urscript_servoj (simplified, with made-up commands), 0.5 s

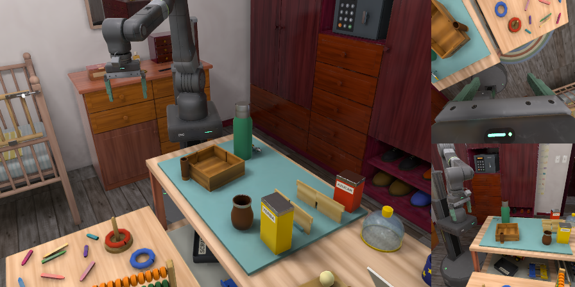R joints 25 20 81 0 79 -25, 435 -248 1064, 0 0 -100, 0 -100 0, 106. Torso joints 405. Camera 1601 -97 1468, -87 11 -47, 15 99 -4
servoj([0.4379, 0.3493, 1.4147, 0.0011, 1.3768, -0.4376])
rq_move(9)
set_torso([0.405])

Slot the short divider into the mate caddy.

servoj([0.2835, 0.3858, 1.4143, 0.0265, 1.2909, -0.3696])
rq_move(175)
